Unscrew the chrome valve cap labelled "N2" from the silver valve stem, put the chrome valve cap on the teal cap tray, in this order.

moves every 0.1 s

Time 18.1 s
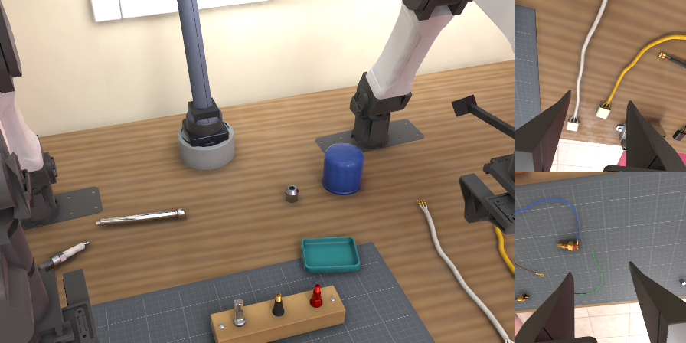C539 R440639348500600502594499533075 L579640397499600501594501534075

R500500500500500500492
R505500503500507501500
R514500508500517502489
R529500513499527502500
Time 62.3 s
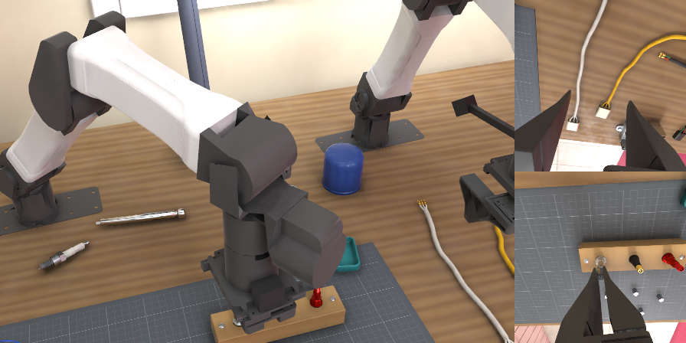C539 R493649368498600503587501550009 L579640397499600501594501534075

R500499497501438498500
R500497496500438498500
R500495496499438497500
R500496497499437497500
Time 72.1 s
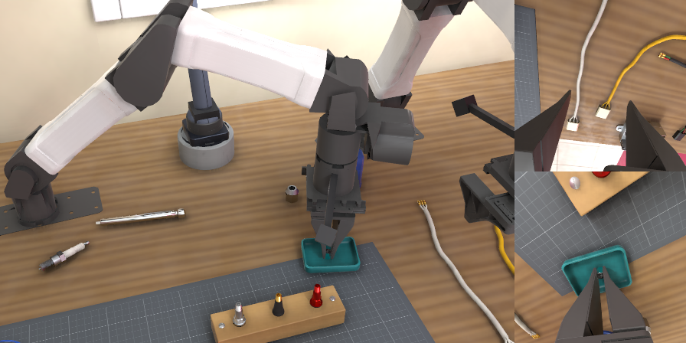C539 R524662399496600501400496508009 L579640397499600501594501534075

R502502501
R502502501499500498500
hold
R501502501
hold
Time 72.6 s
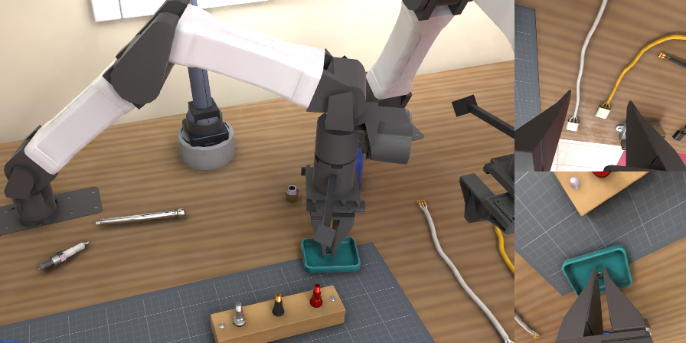C539 R524662399498600500400498508009 L579640397499600501594501534075

hold
R501500500500500500500
R500499500500500500519
hold
hold
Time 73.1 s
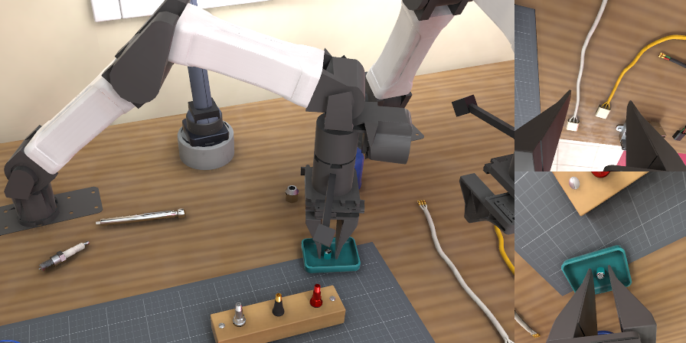C539 R524662399497600501400497508028 L579640397499600501594501534075

hold
R501497500
R502487500500500499500
R503476501500500498522
R503468501500500499500
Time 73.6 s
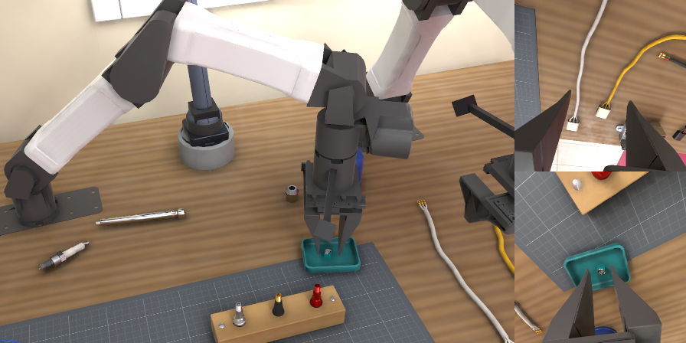C539 R524659398498600501400498509032 L579640397499600501594501534075

R500464503500500500540
R500460502500500496525
R499464502499500494500
R499475503499500495500
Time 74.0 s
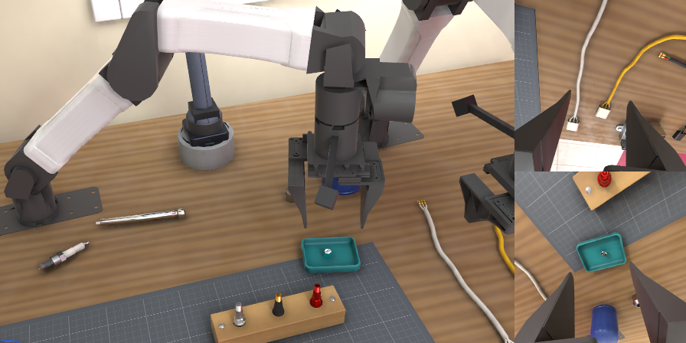C539 R525646399502600500400502508075 L579640397499600501594501534075

R499484502500500497500
hold
hold
hold
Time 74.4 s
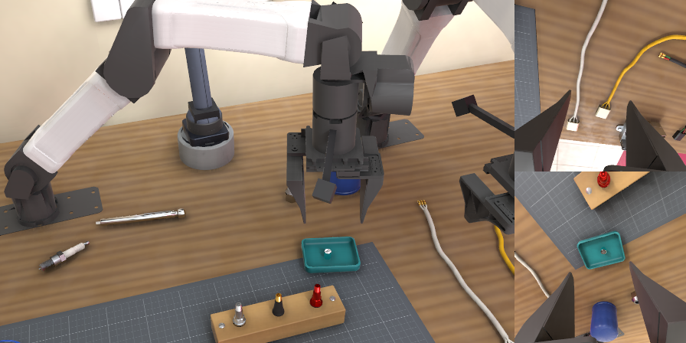C539 R524645399503600500400503508075 L579640397499600501594501534075

hold
hold
hold
hold
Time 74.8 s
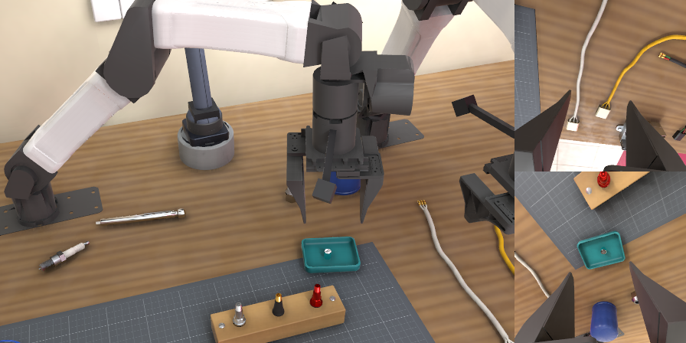C539 R524645399503600500400503508075 L579640397499600501594501534075

done
